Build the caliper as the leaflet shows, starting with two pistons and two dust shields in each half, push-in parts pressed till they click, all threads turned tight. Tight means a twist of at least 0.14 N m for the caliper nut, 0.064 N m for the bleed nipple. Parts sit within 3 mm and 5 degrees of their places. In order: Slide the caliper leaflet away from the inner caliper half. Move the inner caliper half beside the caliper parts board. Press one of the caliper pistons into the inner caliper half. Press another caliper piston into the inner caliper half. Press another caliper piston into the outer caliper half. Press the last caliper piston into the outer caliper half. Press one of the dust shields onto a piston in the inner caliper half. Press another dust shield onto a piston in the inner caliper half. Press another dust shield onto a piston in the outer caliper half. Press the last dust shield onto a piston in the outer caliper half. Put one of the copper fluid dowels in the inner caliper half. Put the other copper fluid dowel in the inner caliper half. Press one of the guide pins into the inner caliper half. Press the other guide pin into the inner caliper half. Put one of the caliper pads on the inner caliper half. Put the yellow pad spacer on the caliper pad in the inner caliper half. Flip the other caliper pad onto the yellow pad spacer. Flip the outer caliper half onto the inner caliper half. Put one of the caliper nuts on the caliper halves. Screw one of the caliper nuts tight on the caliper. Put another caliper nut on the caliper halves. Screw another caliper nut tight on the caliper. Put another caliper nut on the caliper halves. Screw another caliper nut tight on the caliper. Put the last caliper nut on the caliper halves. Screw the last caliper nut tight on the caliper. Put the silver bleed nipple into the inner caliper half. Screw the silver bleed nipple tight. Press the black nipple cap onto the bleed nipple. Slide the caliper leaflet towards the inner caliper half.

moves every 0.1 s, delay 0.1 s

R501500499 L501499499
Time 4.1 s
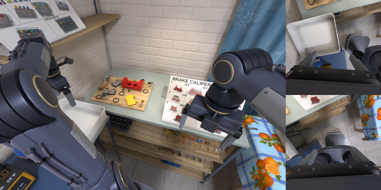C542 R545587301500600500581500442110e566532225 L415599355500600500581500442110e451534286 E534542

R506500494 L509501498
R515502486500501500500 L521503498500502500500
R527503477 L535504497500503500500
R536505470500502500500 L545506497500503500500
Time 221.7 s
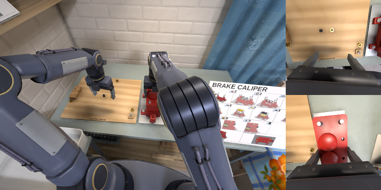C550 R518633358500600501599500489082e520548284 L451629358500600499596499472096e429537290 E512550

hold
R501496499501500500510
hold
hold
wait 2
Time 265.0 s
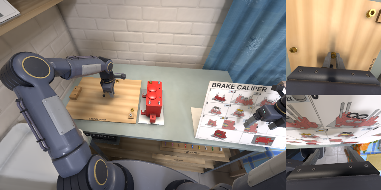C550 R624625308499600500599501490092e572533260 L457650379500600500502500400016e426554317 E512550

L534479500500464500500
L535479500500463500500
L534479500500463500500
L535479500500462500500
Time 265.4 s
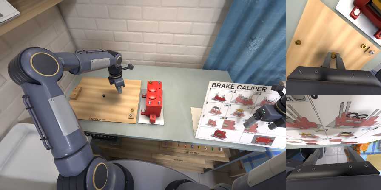C550 R624625308499600500599501490092e572533260 L471641379500600500551500414016e435550317 E512550

L534480500500462500500e520497503
L535480500500462500500
L534480501500463500500
L534480501500462500500
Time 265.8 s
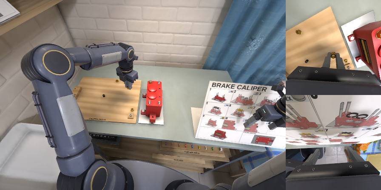C550 R624625308499600500599501490092e572533260 L485633379500600500588500452016e444548318 E512550

L534480500500462500500
L534480500501462500500
L535480500501462500500
L534480500500463499500
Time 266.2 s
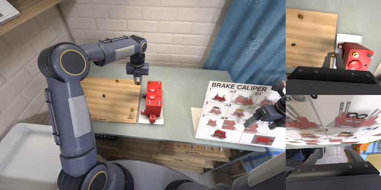C550 R624625308499600500599501490092e572533260 L501624379500600500599500510016e454547318 E512550

L533480500500463499500
L534480500500462500500
L534480500500463500500
L533482501500463500500
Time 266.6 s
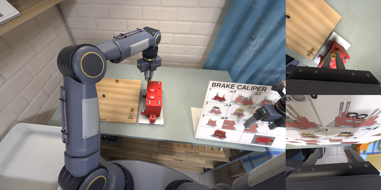C550 R624625308499600500599501490092e572533260 L516616379500600500580500560016e466548318 E512550

L530489500500464500500
L526499500500465500500
L517510500500472500500
L508518500500481500500
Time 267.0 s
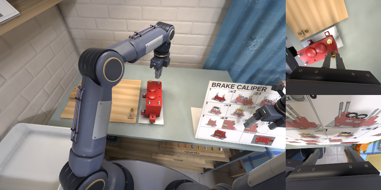C550 R624625308499600500599501490092e572533260 L525616379500600499550501587016e476551318 E512550

L501514499
L499506499501497499500
hold
L499498499500500500500
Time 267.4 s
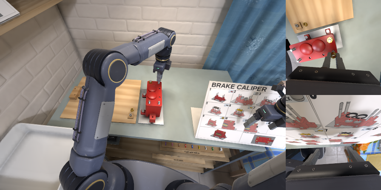C550 R624625308499600500599501490092e572533260 L526620379501600500542500591016e476551318 E512550

L499499499
hold
hold
L499503499
L499506499
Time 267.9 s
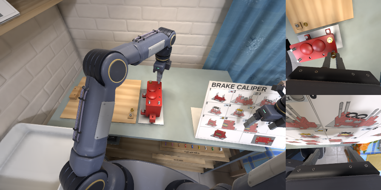C550 R624625308499600500599501490092e572533260 L526620379500600500543500590016e476552319 E512550

L499508499
L499508499
L499508499
L500509499
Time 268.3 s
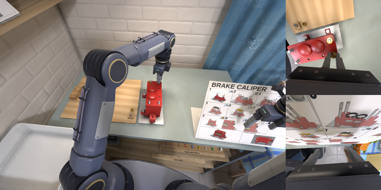C550 R624625308499600500599501490092e572533260 L526623379500600500543500590016e477552319 E512550

Le498503504
L500501499
hold
hold
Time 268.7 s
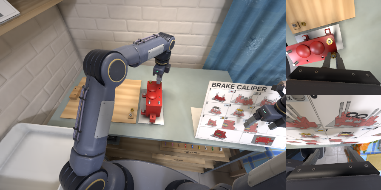C550 R624625308499600500599501490092e572533260 L526625379500600500543500590016e476553320 E512550

L500501499500524500500
L500501499500549500500
L500501499500562500500
L500501499500564500500
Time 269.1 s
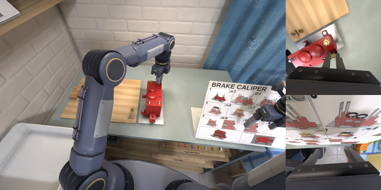C550 R624625308499600500599501490092e572533260 L526625379500600500583500556016e474554322 E512550

L500501499500564500500
L500501499500565500500
L500501499500563500500
L499501499499563500500
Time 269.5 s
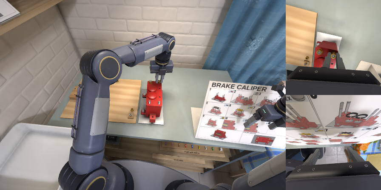C550 R624625308499600500599501490092e572533260 L526625379500600500598501480016e470555324 E512550

L499501499499563500500
L499501499500563500500e490509510
L499501499500563500500
L499501499500565500500
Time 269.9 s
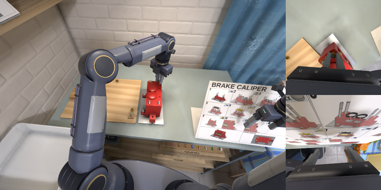C550 R624625308499600500599501490092e572533260 L525625379500600500538500408016e467558328 E512550

L499501499500565500500
L499501499500563500500
L499500500500563500500
L499500500500563500500
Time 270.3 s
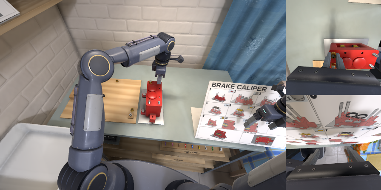C550 R624625308499600500599501490092e572533260 L525625379500600501461501408016e464561330 E512550

L499500500500563500500
L499500500500563500500
L499500500500563500500e495512510
L500500500500563500500
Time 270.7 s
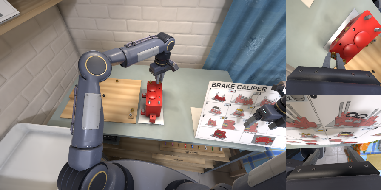C550 R624625308499600500599501490092e572533260 L525625379500600500404500473016e461564333 E512550

L500500500500562500500
L500500500500558500510
L500500500500538500509
L500500500500516500500
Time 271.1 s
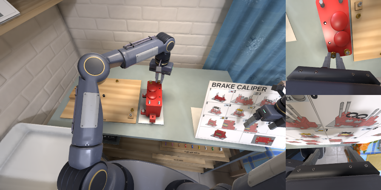C550 R624625308499600500599501490092e572533260 L526625379500600500416500554016e460567335 E512550

hold
hold
L499499499
L499499498500496500500
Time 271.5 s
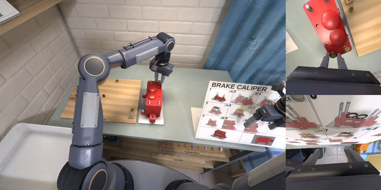C550 R624625308499600500599501490092e572533260 L526625379500600500419500559025e460567335 E512550

L499499499500476500500
L499499499500453500500
L499499499500441500500e503494496
L499499499500440500500
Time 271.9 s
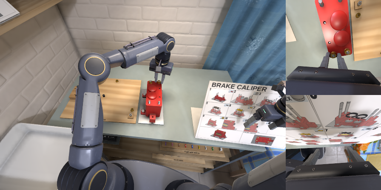C550 R624625308499600500599501490092e572533260 L526625379500600500402500519025e461565334 E512550

L499499499500439500500
L499499499501438500500
L499499499500438500500
L499499499500438500500
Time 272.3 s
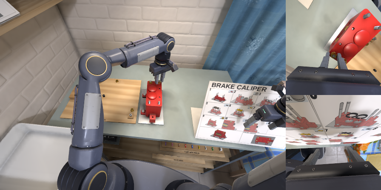C550 R624625308499600500599501490092e572533260 L526625379500600500430500429025e463562331 E512550

L499499499500439500500e506496496
L499499499500439500500
L499499499500439500500
L499499499500439500500
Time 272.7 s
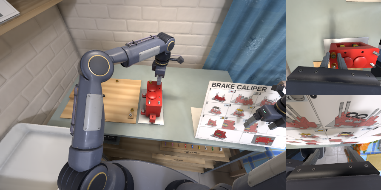C550 R624625308499600500599501490092e572533260 L525625379500600500510500400025e465559329 E512550

L500499499500440500500
L499499499500439500500
L499499499500438500500
L499499499500438500500
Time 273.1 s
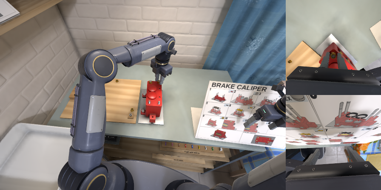C550 R624625308499600500599501490092e572533260 L526625379500600500582500443025e469556325 E512550

L499499499500439500500
L499499499500438500500e508497496
L499499499500439500500
L499500500500438500500
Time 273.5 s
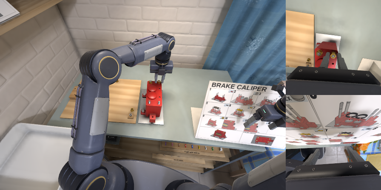C550 R624625308499600500599501490092e572533260 L526625379500600500599500515025e472554323 E512550

L500499499500438500500
L499499499500439500500
L499499499500440500500
L499499499500443500475
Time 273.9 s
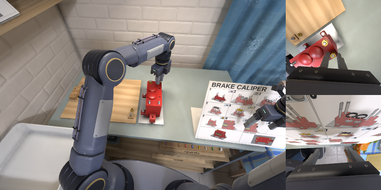C550 R624625308499600500599501490092e572533260 L526625379500600499543500591025e476553320 E512550

L499499499500462500500
L499499499501485500500
hold
hold
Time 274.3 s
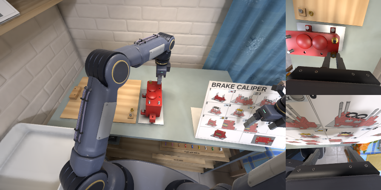C550 R624625308499600500599501490092e572533260 L526625379500600500510500600016e478552318 E512550

hold
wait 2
L499500499500524500500
L499500499500548500500
L499500499500561500500e488506511
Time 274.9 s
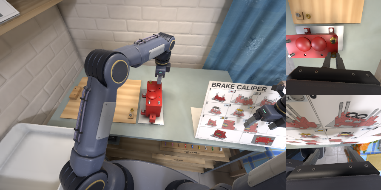C550 R624625308499600500599501490092e572533260 L526625379500600500550500587016e476552319 E512550

L499500500500561500500
L499500500500562500500
L499500500500561500500
L499500500500560500500
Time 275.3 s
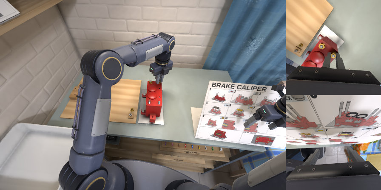C550 R624625308499600500599501490092e572533260 L526625379500600500596500529016e472554323 E512550

L499500500500562500500
L499500500500561500500
L500500500500562500500
L500500500500560500500
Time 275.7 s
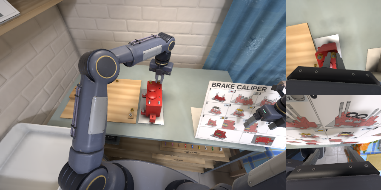C550 R624625308499600500599501490092e572533260 L525625379500600500584500445016e469556326 E512550

L500500500500561500500
L500500500500562500500
L500500500500562500500e492510510
L500500500500562500500
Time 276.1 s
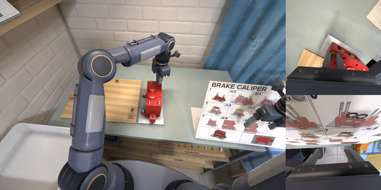C550 R624625308499600500599501490092e572533260 L525625379500600500512500401016e466559329 E512550

L500500499500561500500
L501500499500560500500
L501500499500562500500
L500500499500562500500
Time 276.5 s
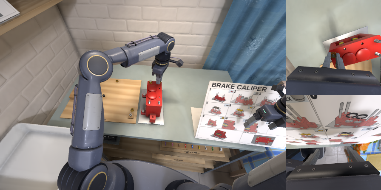C550 R624625308499600500599501490092e572533260 L525625379500600501433500426016e463562331 E512550

L500499499499562500500
L500499499499562500500
L500499499500561500500e495511508
L500499498500560499500
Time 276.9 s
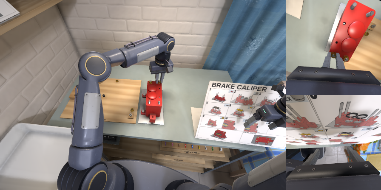C550 R624625308499600500599501490092e572533260 L525625379500600500400500504016e461565334 E512550

L500499498500558500510
L500499498500537500509
hold
hold
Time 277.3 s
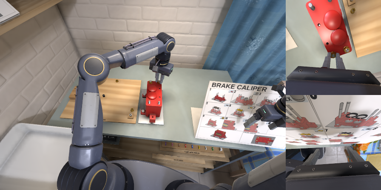C550 R624625308499600500599501490092e572533260 L526625379500600500417500556026e460567335 E512550

L499500500500496500500
L499500500500476500500
L499500499500453500500
L499499499500441500500
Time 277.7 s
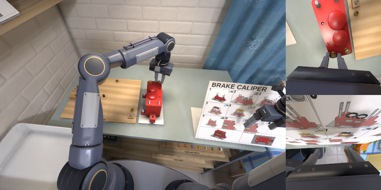C550 R624625308499600500599501490092e572533260 L526625379500600500404500526025e461566334 E512550

L499499499500438500500
L499499500500438500500e504495496
L499499499500438500500
L499499499500439500500
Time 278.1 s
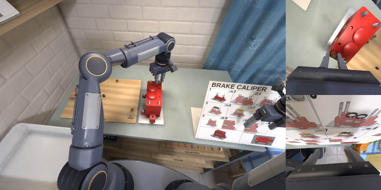C550 R624625308499600500599501490092e572533260 L526625379500600500418500443025e463563332 E512550

L499499499501439500500
L499499499501439500500
L499500499500438500500
L499499499500438500500
